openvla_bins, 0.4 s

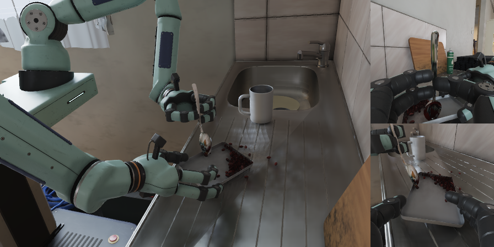R 30 107 713, 71 2 71, 65 36 -67, 86, tips 0 -60 176, 15 32 177, -15 65 178. L 38 -21 761, 39 30 -87, -91 22 -34, 0, tips 0 12 159, 15 -7 160, -15 -7 160. Camera 469, -11 -88 -47

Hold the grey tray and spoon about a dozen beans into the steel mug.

128 128 128 128 128 128 119 128 128 128 128 128 128 128 128 128 128 127 128 128 128 128 1 128 128 128 128 128 128 128 128 128
